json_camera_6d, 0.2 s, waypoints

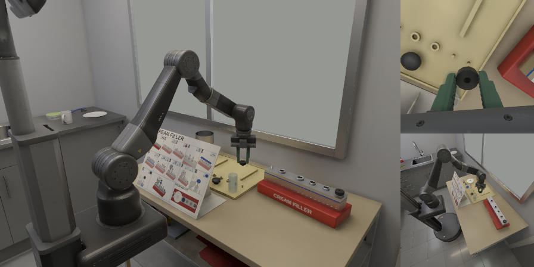R 197 124 1280, 3 95 31, 98 3 -18, 30. Base. Camera 665, -2 -95 -32
{"arm": {"position": [0.197, 0.124, 1.280], "rotation": [0.183, -0.313, 0.932, 0.983, 0.034, -0.182], "gripper": 0.030}, "base": [0.000, 0.000, 0.000]}

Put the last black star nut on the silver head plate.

{"arm": {"position": [0.223, 0.117, 1.270], "rotation": [-0.182, -0.305, 0.935, 0.983, -0.081, 0.165], "gripper": 0.020}, "base": [0.000, 0.000, 0.000]}
